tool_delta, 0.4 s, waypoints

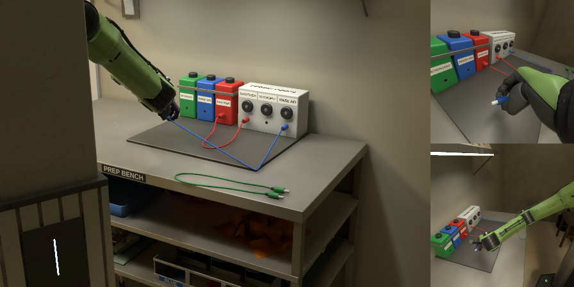R -168 576 1829, 13 91 40, 97 -4 -22, 7, tips 4 40 121, 25 55 125, 8 69 127, -10 43 56. Base. Camera 654, 0 35 94, 100 0 0

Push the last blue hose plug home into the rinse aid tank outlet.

R504496500502501500493t515524490i496487494m497478491r500500500 B608491405
